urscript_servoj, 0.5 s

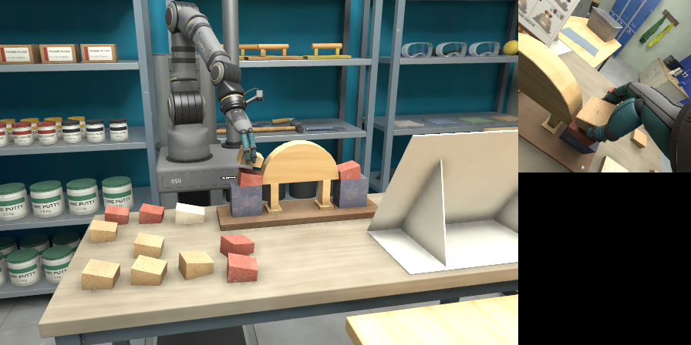R joints -8 -13 15 138 -13 18 38, 390 144 169, -1 15 -99, 100 0 -1, 44, tips 13 10 105, 18 66 105, 3 67 106. Torso joints 582. Base. Camera 1329 -2 423, -94 17 -30, 18 98 -1
servoj([-0.1347, -0.2330, 0.2705, 2.4143, -0.2255, 0.3216, 0.6641])
rq_move(115)
set_thumb([0.013, 0.010, 0.105])
set_index([0.018, 0.066, 0.105])
set_middle([0.003, 0.067, 0.106])
set_torso([0.582])
set_base([0.000, 0.000, 0.0000])

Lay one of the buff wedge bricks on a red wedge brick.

servoj([-0.0670, -0.1822, 0.3582, 2.4294, -0.3228, 0.2607, 0.7808])
rq_move(162)
set_thumb([0.015, 0.038, 0.098])
set_index([0.017, 0.049, 0.102])
set_middle([0.003, 0.055, 0.103])
set_base([0.000, 0.000, 0.0001])
